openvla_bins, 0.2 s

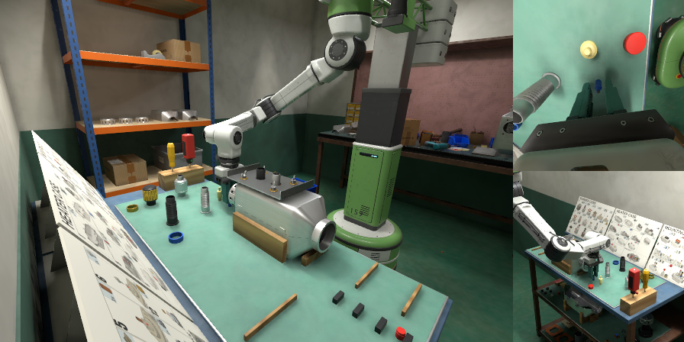R -96 98 889, -2 95 30, 74 -19 65, 26. Base. Camera 407, 2 -95 -30

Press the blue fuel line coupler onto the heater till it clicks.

128 129 128 128 128 128 70 128 128 128
